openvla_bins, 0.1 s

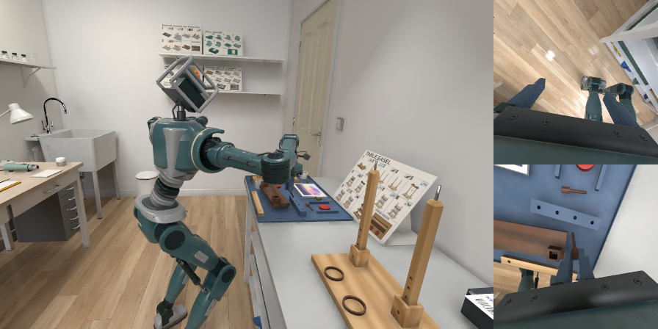R 185 103 1081, 3 95 31, 56 25 -79, 13. L -284 -70 1590, -3 96 27, 65 23 -73, 110. Base. Camera 514, 3 -96 -28

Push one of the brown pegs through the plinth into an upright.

129 136 111 133 137 121 0 128 128 128 128 128 128 255 128 128 128
